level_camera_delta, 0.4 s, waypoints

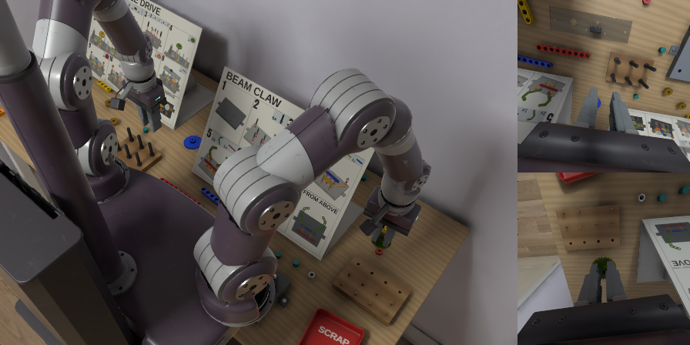R 266 895 553, 1 100 0, -83 1 56, 14. L -263 873 867, 0 100 -1, -77 0 63, 23. Base. Camera 1029, 0 78 63, 100 0 0

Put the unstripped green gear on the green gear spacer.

R404506470500500501487 L500500500500500500500 B500500500
